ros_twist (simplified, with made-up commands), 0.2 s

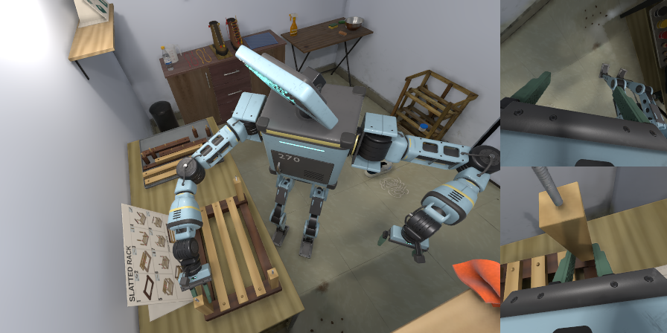R 697 -191 131, 55 47 -69, 66 -76 0, 31. L 258 435 135, 0 -1 -100, 0 -100 1, 110. Base. Camera 743 108 1084, -56 -31 -77, -38 92 -9

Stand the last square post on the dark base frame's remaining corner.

right_twist: {linear: {x: -0.008, y: -0.001, z: -0.057}, angular: {x: -0.02, y: 0.04, z: 0.01}}
right_gripper: {position: 0.000}
left_twist: {linear: {x: 0.000, y: 0.000, z: 0.000}, angular: {x: 0.00, y: 0.00, z: 0.00}}
left_gripper: {position: 0.110}
cmd_vel: {linear: {x: 0.000, y: 0.000}, angular: {z: 0.00}}
